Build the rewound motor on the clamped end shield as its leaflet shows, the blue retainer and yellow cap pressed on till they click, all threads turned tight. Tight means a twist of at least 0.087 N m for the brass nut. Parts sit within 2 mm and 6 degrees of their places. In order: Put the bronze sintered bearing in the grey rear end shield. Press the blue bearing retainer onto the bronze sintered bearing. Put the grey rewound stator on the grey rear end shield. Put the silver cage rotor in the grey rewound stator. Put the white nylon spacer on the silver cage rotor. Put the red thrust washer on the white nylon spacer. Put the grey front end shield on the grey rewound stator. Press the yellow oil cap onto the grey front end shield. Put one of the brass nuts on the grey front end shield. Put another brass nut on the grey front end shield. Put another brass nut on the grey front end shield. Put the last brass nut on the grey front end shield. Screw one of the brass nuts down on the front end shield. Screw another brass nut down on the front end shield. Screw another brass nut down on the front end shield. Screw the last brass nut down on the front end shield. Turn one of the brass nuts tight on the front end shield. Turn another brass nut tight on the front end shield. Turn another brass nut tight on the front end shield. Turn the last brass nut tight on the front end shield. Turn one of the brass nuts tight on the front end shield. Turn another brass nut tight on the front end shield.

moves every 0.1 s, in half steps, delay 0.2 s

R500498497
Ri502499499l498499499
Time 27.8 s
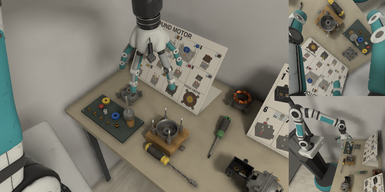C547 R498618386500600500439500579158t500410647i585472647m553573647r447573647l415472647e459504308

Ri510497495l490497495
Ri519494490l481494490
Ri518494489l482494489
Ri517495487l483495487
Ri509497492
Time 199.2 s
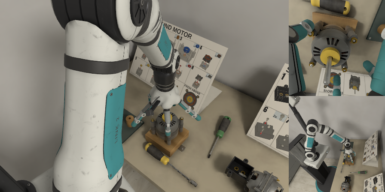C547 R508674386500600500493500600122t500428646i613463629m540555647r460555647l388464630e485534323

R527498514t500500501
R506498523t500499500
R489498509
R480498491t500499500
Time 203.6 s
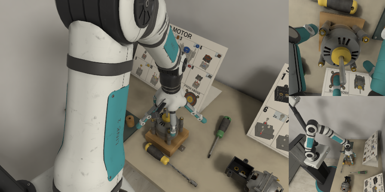C547 R513674385500600500494500600118t500434647i613463629m540555647r460555647l388464630e487534322

R500498500
R497498513
R493500523
R489500512
R482498494
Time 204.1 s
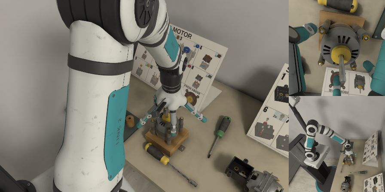C547 R513673386500600500494500600119t500432647i613463629m540555647r460555647l388464630e487535323

R478496495t500505500
R478498502
R484498493t500509501
R494498479t500510501
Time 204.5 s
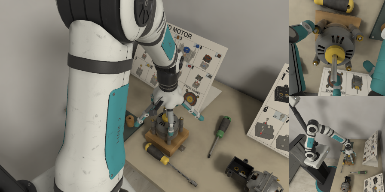C547 R511674387500600500493500600123t500426646i613463629m540555647r460555647l388464630e486535323

R516498482t500509501
R535498495
R527498514t500503500
R505498525t500502500
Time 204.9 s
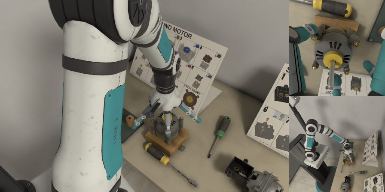C547 R510674384500600500494500600118t500434647i613463629m540555647r460555647l388464630e486534322

R489500512t500501500
R482498494t500500499
R475498492
R471500496t500499500
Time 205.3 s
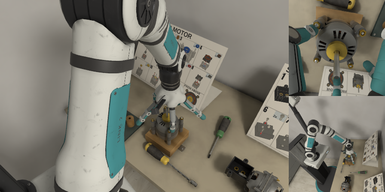C547 R513674388500600500493500600117t500435647i613463629m540555647r460555647l388464630e487535324

R470500483t500499501
R476500468
R494502471t500498500
R513502484
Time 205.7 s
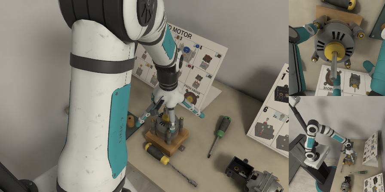C547 R512673388501600501488499599118t500434647i613463629m540555647r460555647l388464630e486534323

R519498513t500498500
R506500523t500499500
R492500512
R483498495t500504500
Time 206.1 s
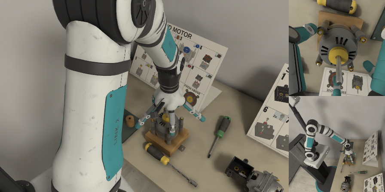C547 R512674386500600500492500600120t500432647i613463629m540555647r460555647l388464630e487535323

R479498496t500506500
R478498502t500508501
R484498490t500510501
R492498478t500512501
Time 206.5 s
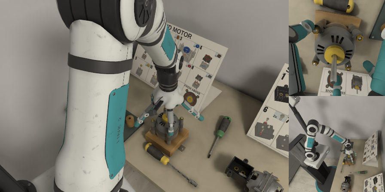C547 R511674387500600499493501600124t500425646i613463629m540555647r460555647l388464630e486535324

R516498482t500510500
R535498495
R527498514t500503500
R505500525t500502500
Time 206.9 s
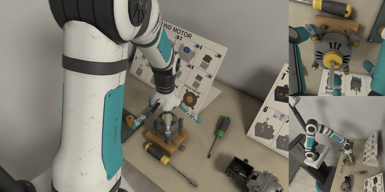C547 R510674384500600500494500600118t500435647i613463629m540555647r460555647l388464630e486534322

R487500513
R481498495t500501501
R477498493t500500501
R473500496t500499500
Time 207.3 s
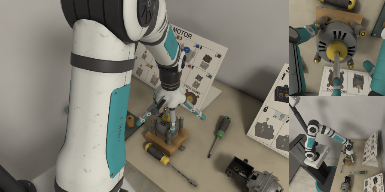C547 R513674388500600500493500600118t500435646i613463629m540555647r460555647l388464630e487536324

R472500482t500499500
R475502469
R494502471
R512504483t500494500
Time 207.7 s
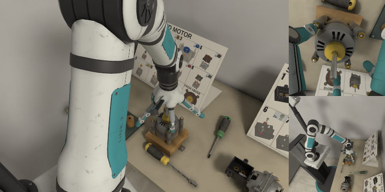C547 R512673388502600501489499599118t500435647i613463629m540555647r460555647l388464630e486535323

R512500508t500495499
R503500523
R493500513
R485498497t500504501
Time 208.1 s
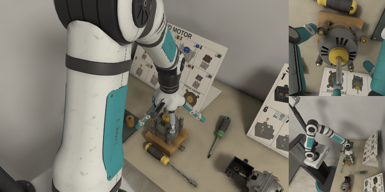C547 R512674386500600500492500600120t500432647i613463629m540555647r460555647l388464630e487535323

R481496495t500507501
R480498501t500509501
R485498491t500511501
R492498478t500512501
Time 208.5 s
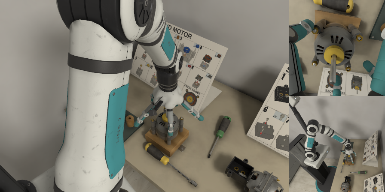C547 R511674387500600499493501600124t500425646i613463629m540555647r460555647l388464630e486535324

R516498482t500510501
R535498495t500506500
R524498514
R505500525t500503500
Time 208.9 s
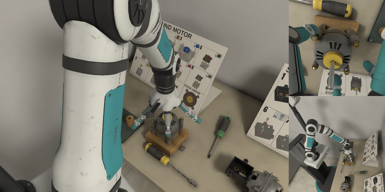C547 R510674384500600500494500600118t500435647i613463629m540555647r460555647l388464630e486534322

R489500512t500502500
R480498498t500502500
R476498496
R473500496
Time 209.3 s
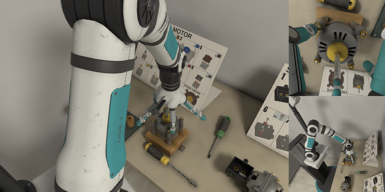C547 R513674388500600499493501600119t500433647i613463629m540555647r460555647l388464630e487536324

R472500484
R475500469
R494502471t500501501
R514500489
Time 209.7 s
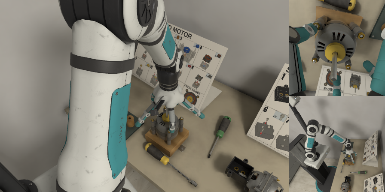C547 R512674388501600501489499599118t500434647i613463629m540555647r460555647l388464630e486535323

R521498516t500500501
R507500525t500500499
R492500512
R482498497
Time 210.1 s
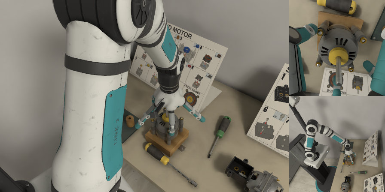C547 R512674386500600500493500600120t500432647i613463629m540555647r460555647l388464630e487535323

R478496495
R476498499t500507501
R481498492
R492498481t500511501
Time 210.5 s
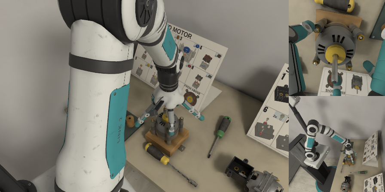C547 R511674387500600500493500600123t500426646i613463629m540555647r460555647l388464630e487535324

R516498482t500510501
R535498495
R526498513
R503498523t500503500
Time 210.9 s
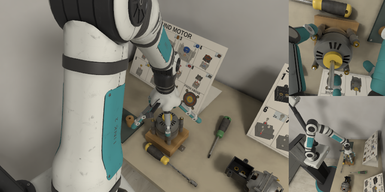C547 R510674384500600500494500600118t500434647i613463629m540555647r460555647l388464630e486534322

R487500513t500501500
R480498498
R477500493t500501500
R473500496
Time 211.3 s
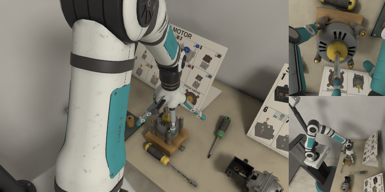C547 R513674388500600500493500600118t500434647i613463629m540555647r460555647l388464630e487535324

R473500483t500501500
R475500469
R494502471t500500499
R512504480t500495500
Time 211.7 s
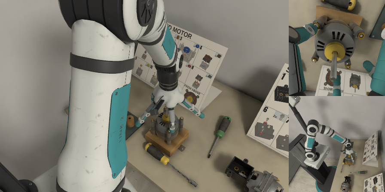C547 R512673388501600501489499599118t500434647i613463629m540555647r460555647l388464630e486535323

R515500493t500496500
hold
hold
hold
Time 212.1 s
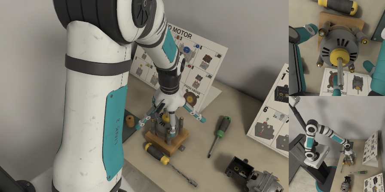C547 R512674384500600500492500600119t500433647i613463629m540555647r460555647l388464630e487534322

R500498497
hold
R498498507
R495498519
